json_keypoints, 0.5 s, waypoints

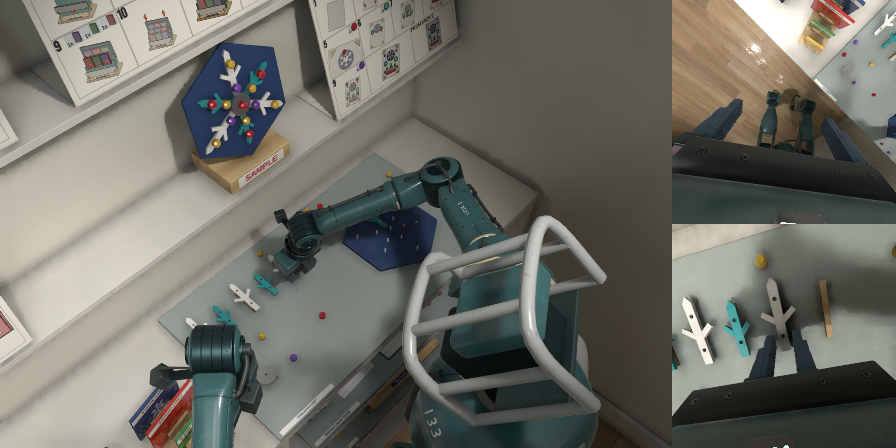R 500 -397 36, 23 -13 -96, -47 -88 0, 24. L 401 115 388, 0 0 -100, 0 -100 0, 110. Base. Camera 139 481 1354, 18 -61 -77, -96 -27 -1
{"right": {"points": [472.2, -381.2, 151.2, 510.6, -377.4, 35.5, 489.9, -416.0, 35.6]}, "left": {"points": [400.8, 115.1, 508.2, 401.0, 50.1, 388.3, 400.7, 180.1, 388.2]}, "base": [0.0, 0.0, 0.000]}

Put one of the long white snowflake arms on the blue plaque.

{"right": {"points": [472.0, -381.3, 146.8, 504.8, -388.0, 31.2, 495.4, -405.7, 31.3]}, "left": {"points": [400.8, 115.0, 508.3, 401.0, 49.9, 388.3, 400.7, 179.9, 388.2]}}
